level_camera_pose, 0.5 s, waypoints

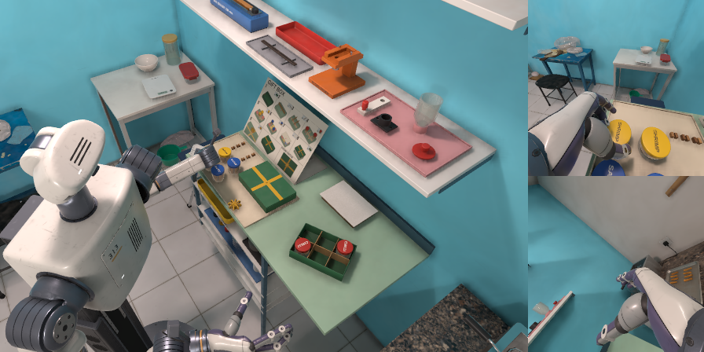R 14 820 345, 68 -3 74, 73 -8 -68, 96, tips 15 -12 123, 21 106 124, 4 106 125, -13 107 122, -28 104 102. L -234 1160 1191, 27 79 54, 89 0 -45, 44, tips 15 -6 125, 15 -87 125, 6 -43 74, -10 -40 66, -22 -39 60. Camera 1248, 1 74 68, 100 -1 0
R503705336568497574573492432096t500500500i500500500m500500500r500500500l500500500 L442790548527579554589500455044t500500500i500500500m500500500r500500500l500500500

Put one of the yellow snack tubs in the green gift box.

R504705336 L442796548527579554589500455043t499500500m500500499
